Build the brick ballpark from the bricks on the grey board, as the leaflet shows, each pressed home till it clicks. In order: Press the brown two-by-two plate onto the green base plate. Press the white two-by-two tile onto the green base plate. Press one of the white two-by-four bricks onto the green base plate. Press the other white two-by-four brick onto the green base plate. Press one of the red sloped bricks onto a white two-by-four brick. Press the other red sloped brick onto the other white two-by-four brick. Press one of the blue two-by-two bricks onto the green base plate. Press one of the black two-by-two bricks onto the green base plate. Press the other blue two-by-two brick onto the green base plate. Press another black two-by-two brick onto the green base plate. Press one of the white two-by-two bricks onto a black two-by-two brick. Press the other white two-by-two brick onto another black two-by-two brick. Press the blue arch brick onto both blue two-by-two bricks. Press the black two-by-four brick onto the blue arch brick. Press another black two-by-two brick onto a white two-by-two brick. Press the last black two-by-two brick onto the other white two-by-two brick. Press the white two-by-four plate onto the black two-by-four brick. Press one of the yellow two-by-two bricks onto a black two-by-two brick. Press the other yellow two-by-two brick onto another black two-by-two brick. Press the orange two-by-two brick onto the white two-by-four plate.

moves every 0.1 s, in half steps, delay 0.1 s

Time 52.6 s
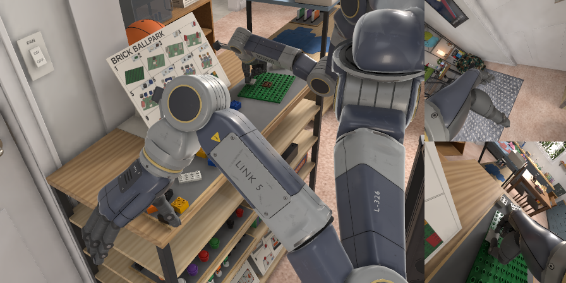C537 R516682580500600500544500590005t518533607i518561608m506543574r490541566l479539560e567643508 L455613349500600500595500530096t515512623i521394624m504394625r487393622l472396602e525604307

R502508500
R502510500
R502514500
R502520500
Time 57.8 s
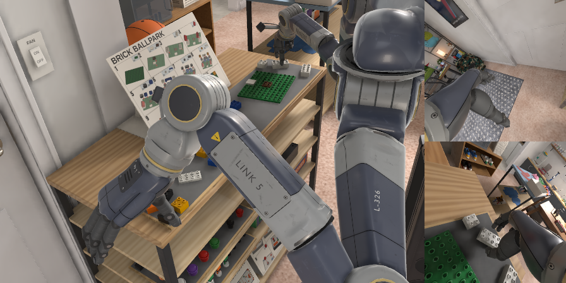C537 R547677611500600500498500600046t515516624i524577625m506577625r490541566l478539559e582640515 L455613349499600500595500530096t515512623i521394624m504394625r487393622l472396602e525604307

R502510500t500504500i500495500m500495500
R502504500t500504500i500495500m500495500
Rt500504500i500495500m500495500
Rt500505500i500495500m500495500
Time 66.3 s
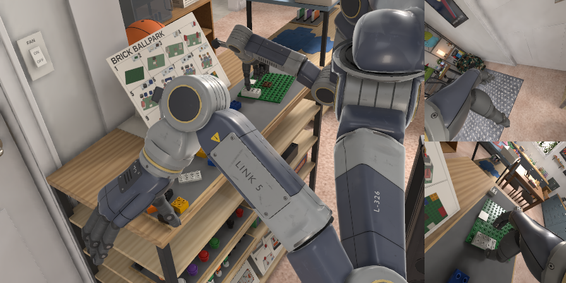C537 R517671561500600500553500585058t515511624i523584625m506583625r490540564l478539557e568647501 L455613349500600500595500530096t515512623i521394624m504394625r487393622l472396602e525604307

R552488531500536500500r500500502
R553492533500538500500l500500502
R553492533500538500500
R552494531500536500500l501500501
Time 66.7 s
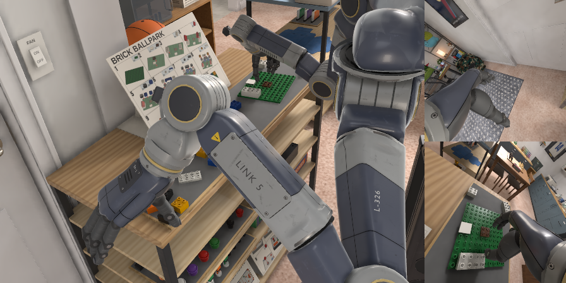C537 R528668568500600500575500567057t515511624i523583625m506583625r490540566l478539559e567645505 L455613349499600500595500530096t515512623i521394624m504394625r487393622l472396602e525604307

R552496531500536500500
R554496533500538500500
R554496533500538500500e485490516
R554498531500538500500e477492509
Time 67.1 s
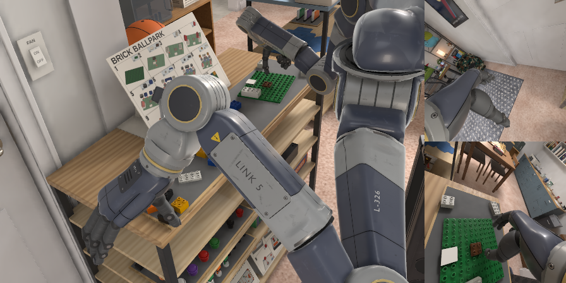C537 R539667575500600500590500543057t515511624i523583625m506583625r490540566l479539559e567642510 L455613349499600500595500530096t515512623i521394624m504394625r487393622l472396602e525604307

R552500531502536500500e476490512
R552500531502536500500e479486517
R552500531500536500500e483482524
R554502531500538500500
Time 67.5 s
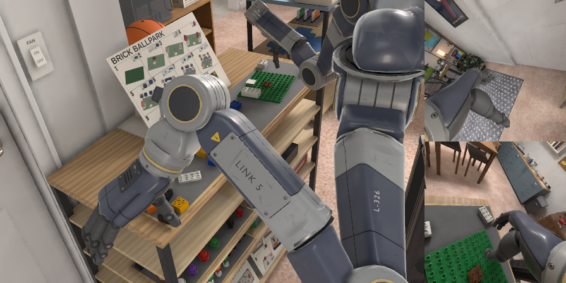C537 R550667582499600500599501516057t515511624i523583625m506583625r490540566l479539559e562640512 L455613349500600500595500530096t515512623i521394624m504394625r487393622l472396602e525604307

R554504531500538500500
R552504531500536500500
R552506531502536500500
R552508531502536498500
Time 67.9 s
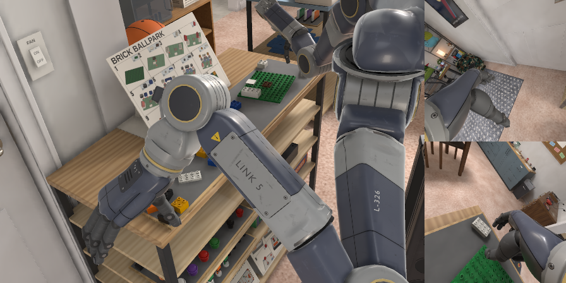C537 R562668589499600500599501488057t515511624i523583625m506583625r490540566l479539559e561635520 L455613349499600500595500530096t515512623i521394624m504394625r487393622l472396602e525604307

R544514525500528500500
R528520516500514500500
R514518507
R504508501
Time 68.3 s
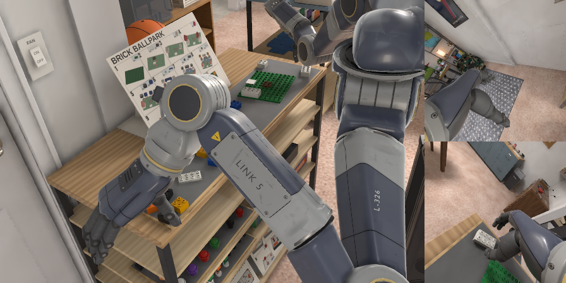C537 R569672594500600500596500471057t515511624i523583625m506583625r490540566l479539559e562629526 L455613349499600500595501530096t515512623i521394624m504394625r487393622l472396602e525604307

hold
hold
hold
hold
R500510500t500504500i500496500m500497500
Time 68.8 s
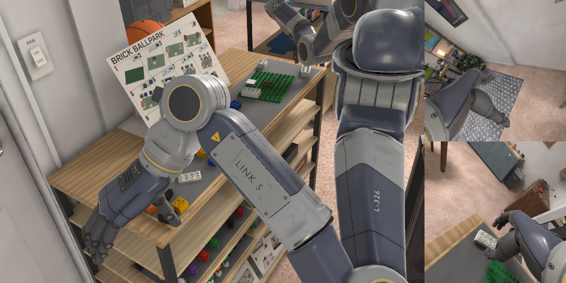C537 R570673594500600500596500471057t515511624i523583625m506583625r490540566l479539559e562629526 L455613349500600500595500530096t515512623i521394624m504394625r487393622l472396602e525604307

R498520502t500505500i500495500m500496500
R500526502t500505500i500495500m500496500
R500526500t500505500i500495500m500496500
R502522498i500495500m500496500
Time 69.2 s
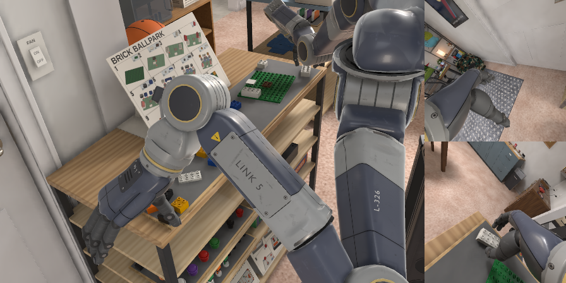C537 R569676594500600500596500471049t515515624i523578625m506580625r490540566l479539559e562629526 L455613349499600500595500530096t515512623i521394624m504394625r487393622l472396602e525604307

R502514498t500504500i500495500m500496500
Rt500503500i500496500m500496500
R502500500t500504500i500496500m500496500
Ri500496500m500496500
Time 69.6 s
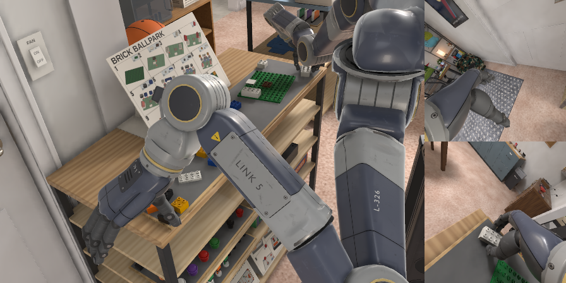C537 R569680594500600500596500471039t516520624i523572625m506575625r490540566l479539559e562629526 L455613349499600500595500530096t515512623i521394624m504394625r487393622l472396602e525604307

Rt499504500i500496500m500496500
Rt499504500i500496500m500496500
Rt500504500i500496500m500496500
Rt500499500i501500500m500496501
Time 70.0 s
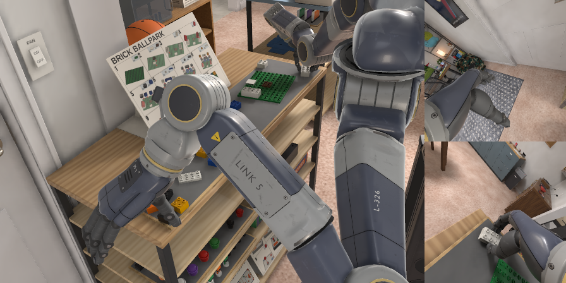C537 R569680594500600500596500471031t515523624i523568625m506569625r490540566l479539559e562629526 L455613349499600500595500530096t515512623i521394624m504394625r487393622l472396602e525604307

Rt500501500i500499500m500501500
Rt501510498i499495499m500497499r500500499l500500499
Rt502520495i499491498m500493497r500500497l500500497
Rt502525492i499488496m500489496
Rt502523493r500500497l501500497
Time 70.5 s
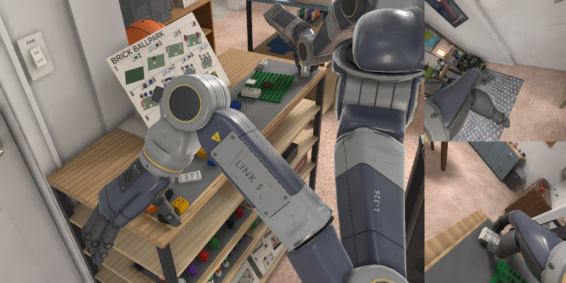C537 R569680594500600500596500471028t515525624i523567626m506568625r490540565l479539558e562629526 L455613349499600500595500530096t515512623i521394624m504394625r487393622l472396602e525604307

Rt502523493i498487496m500488496r500500497l501501498
R502500498r500500497l501501498
Rm499489496r500500497l500500498
hold
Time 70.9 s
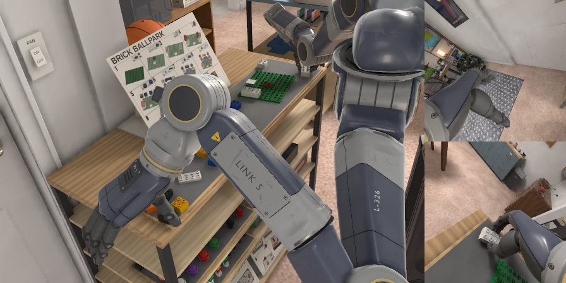C537 R569680594500600500596500471026t515526624i524566625m507567625r490540561l479540555e562630526 L455613349499600500595500530096t515512623i521394624m504394625r487393622l472396602e525604307

Rr500501497l500500498
hold
R502488498
R502472498500498502500r499501498l500501499
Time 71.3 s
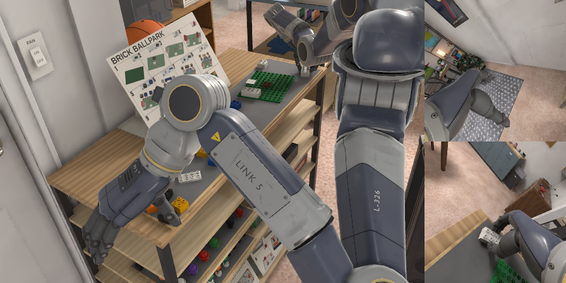C537 R569680594500600500596500471026t515526624i523566625m506567625r491541558l479540552e562630526 L455613349499600500595500530096t515512623i521394624m504394625r487393622l472396602e525604307

R494464499500488500500
R484468500500474500500
R475476499500466500500r500502499l500501499
R471484498500462500500
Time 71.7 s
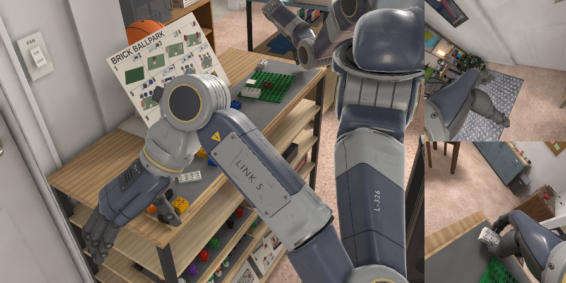C537 R567673594500600500599500484026t515526624i523566625m506567625r490542556l478541551e562631524 L455613349499600500595501530096t515512623i521394624m504394625r487393622l472396602e525604307

R467490499500462500500
R465492500500464500500
R467494499500464500500
R467494499500464500500
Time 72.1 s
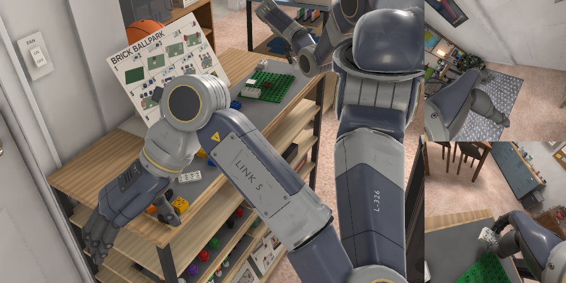C537 R559671594500600500599500513026t515526624i523566625m506567625r490543556l478542551e562635520 L455613349500600500595500530096t515512623i521394624m504394625r487393622l472396602e525604307

R465496500500462500500
R465496500500462500500
R467496499500464500500
R467496501500464502500
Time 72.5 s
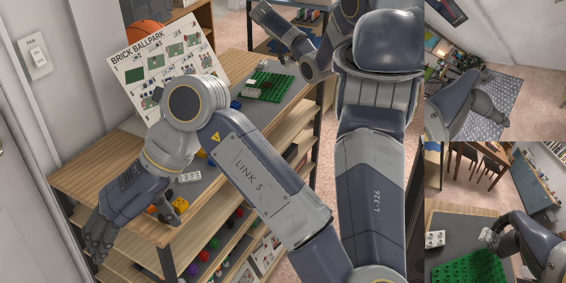C537 R551670594500600500592500540026t515526624i523566625m506567625r490543556l478542551e562638516 L455613349499600500595500530096t515512623i521394624m504394625r487393622l472396602e525604307

R465500500500464502500
R465500500502464500500
R467500499500464500500e512508491
R467500499500462500500
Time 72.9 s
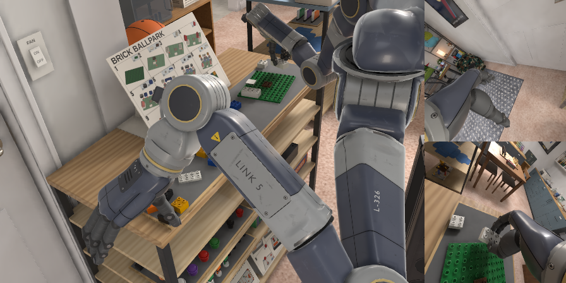C537 R543670594500600500577500564026t515526624i523566625m506567625r490543556l478542551e563640513 L455613349500600500595500530096t515512623i521394624m504394625r487393622l472396602e525604307

R467502501500462502500
R466504502500464502500
R467506501500468500500
R469510499500474500500
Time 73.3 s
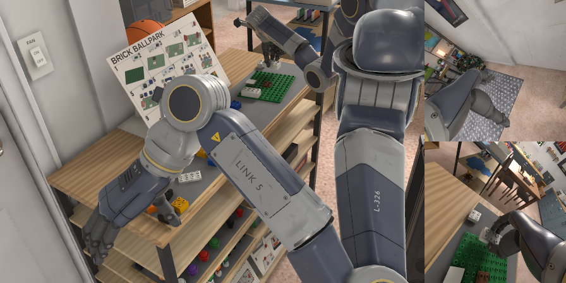C537 R536671595500600500557500582026t515526624i523566625m506567625r490543556l478542551e565642511 L455613349499600500595500530096t515512623i521394624m504394625r487393622l472396602e525604307

R479516498500484502500
R492522500
R500520500
hold
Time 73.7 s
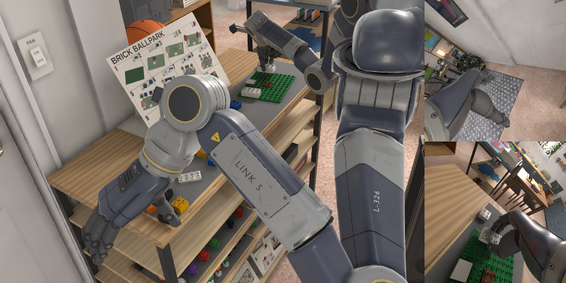C537 R531675595499600500548500588026t515526624i523566625m506567625r490543556l478542551e565642510 L455613349500600500595500530096t515512623i521394624m504394625r487393622l472396602e525604307

R504500499500500500500
hold
hold
R502504500
R502510502500498500500
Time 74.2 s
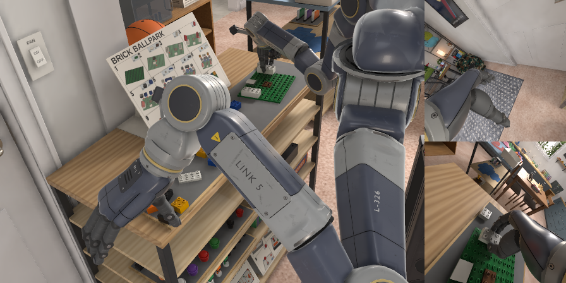C537 R532675595499600500548500588026t515526624i523566625m506567625r490543556l478542551e565643509 L455613349499600500595500530096t515512623i521394624m504394625r487393622l472396602e525604307

R502510502
R502506502
R502506500
R502506500
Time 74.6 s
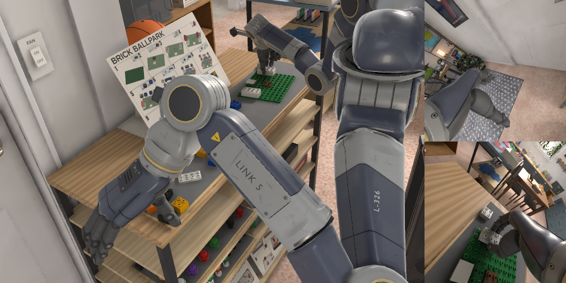C537 R532677595500600500547500588026t515526624i523566625m506567625r490543556l478542551e566643509 L455613349499600500595500530096t515512623i521394624m504394625r487393622l472396602e525604307

hold
hold
hold
R502510500t504535486i498482494m499484493l500500501
R502514500t505543480i497477492m499480491
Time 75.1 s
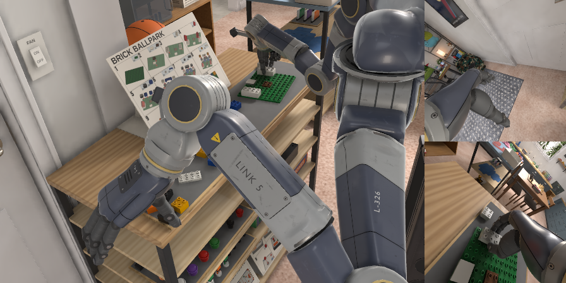C537 R532678595499600501547500588026t515526624i523566625m506567625r490543556l478542551e566643509 L455613349499600500595500530096t515512623i521394624m504394625r487393622l472396602e525604307

R502520498t506544478i497477491
R504528499t506544478m500479491
R504536499i498476491l501500500
R504542499
